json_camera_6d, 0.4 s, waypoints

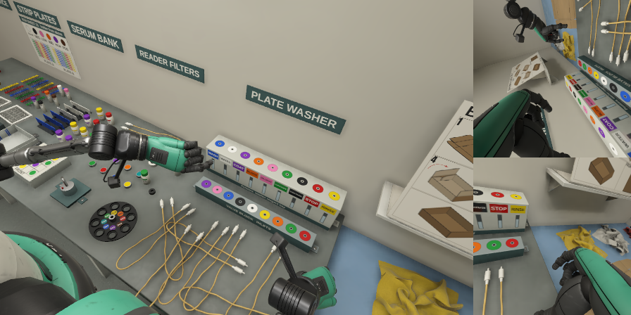R 162 301 645, -14 47 87, 96 -16 24, 52, tips 15 0 124, 15 91 125, 6 44 74, -10 40 66, -21 39 59. L -104 -7 693, 53 -18 83, -79 -46 41, 52, tips 15 0 124, 15 -90 125, 6 -44 74, -10 -40 66, -21 -39 60. Base. Camera 754, 7 -71 -70
{"right": {"position": [0.162, 0.301, 0.645], "rotation": [-0.255, -0.869, 0.424, 0.957, -0.163, 0.241], "gripper": 0.052, "thumb": [0.015, 0.000, 0.124], "index": [0.015, 0.091, 0.125], "middle": [0.006, 0.044, 0.074], "ring": [-0.010, 0.040, 0.066], "little": [-0.021, 0.039, 0.059]}, "left": {"position": [-0.104, -0.007, 0.693], "rotation": [-0.304, 0.869, 0.390, -0.788, -0.459, 0.409], "gripper": 0.052, "thumb": [0.015, 0.000, 0.124], "index": [0.015, -0.090, 0.125], "middle": [0.006, -0.044, 0.074], "ring": [-0.010, -0.040, 0.066], "little": [-0.021, -0.039, 0.060]}, "base": [0.000, 0.000, 0.000]}

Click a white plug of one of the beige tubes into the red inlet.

{"right": {"position": [0.157, 0.286, 0.666], "rotation": [-0.103, -0.903, 0.418, 0.989, -0.048, 0.141], "gripper": 0.026, "thumb": [0.016, 0.018, 0.107], "index": [0.017, 0.072, 0.108], "middle": [0.006, 0.044, 0.074], "ring": [-0.010, 0.040, 0.067], "little": [-0.021, 0.039, 0.059]}, "left": {"position": [-0.098, -0.006, 0.695], "rotation": [-0.302, 0.864, 0.403, -0.778, -0.467, 0.419], "gripper": 0.026, "thumb": [0.016, -0.018, 0.107], "index": [0.017, -0.072, 0.108], "middle": [0.006, -0.044, 0.074], "ring": [-0.010, -0.040, 0.066], "little": [-0.021, -0.039, 0.060]}, "base": [0.000, 0.000, 0.000]}
